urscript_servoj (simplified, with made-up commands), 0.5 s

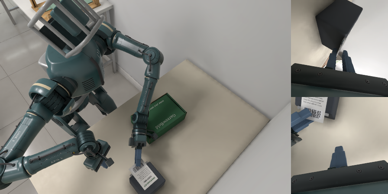R joints 125 87 -116 135 87 -86 48, 348 -332 128, 23 -1 -97, 0 -100 1, 0. L joints 96 -8 -127 84 141 25 71, 465 -259 81, 34 -90 -26, 30 -16 94, 16. Torso joints 365. Base. Camera 592 -534 1046, -20 53 -82, 92 39 3
right: servoj([2.1772, 1.5137, -2.0253, 2.3491, 1.5186, -1.5056, 0.8350])
right: rq_move(255)
left: servoj([1.6746, -0.1361, -2.2098, 1.4584, 2.4642, 0.4427, 1.2455])
left: rq_move(218)
set_torso([0.365])
set_base([0.000, 0.000, 0.0000])

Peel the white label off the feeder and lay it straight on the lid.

right: servoj([2.1768, 1.5133, -2.0258, 2.3476, 1.5186, -1.5049, 0.8340])
left: servoj([1.6739, -0.1367, -2.2098, 1.4572, 2.4639, 0.4422, 1.2461])
left: rq_move(255)
